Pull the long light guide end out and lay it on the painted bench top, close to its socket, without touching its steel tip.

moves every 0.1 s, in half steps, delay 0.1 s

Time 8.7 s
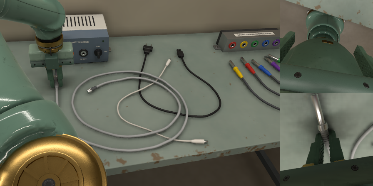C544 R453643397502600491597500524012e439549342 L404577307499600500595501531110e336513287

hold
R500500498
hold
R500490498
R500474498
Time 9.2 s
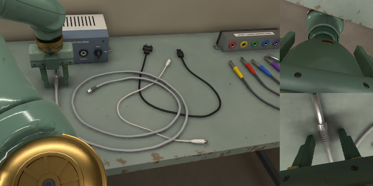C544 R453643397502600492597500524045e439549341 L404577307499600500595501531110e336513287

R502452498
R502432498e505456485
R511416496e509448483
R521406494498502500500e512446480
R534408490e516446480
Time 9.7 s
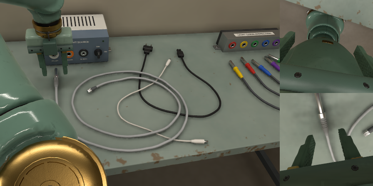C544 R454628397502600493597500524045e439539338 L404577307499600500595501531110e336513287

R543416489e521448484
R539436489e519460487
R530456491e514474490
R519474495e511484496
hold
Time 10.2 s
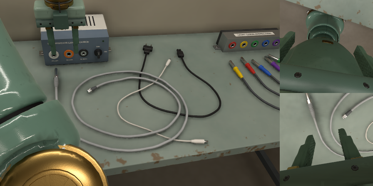C544 R463609394502600492597500524045e443527334 L405577307499600500595501531110e336513287

hold
hold
hold
hold
hold
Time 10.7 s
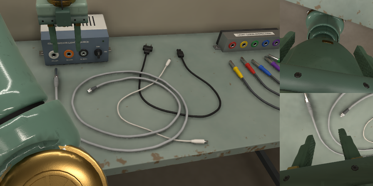C544 R464608394502600492597500524045e444527333 L404577307499600500595501531110e336513287

hold
hold
hold
hold
hold
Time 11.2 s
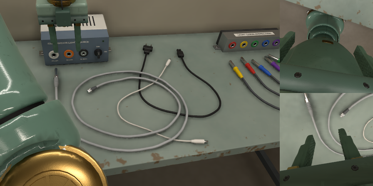C544 R464608394502600492597500524045e444527333 L404577307499600500595501531110e336513287

done
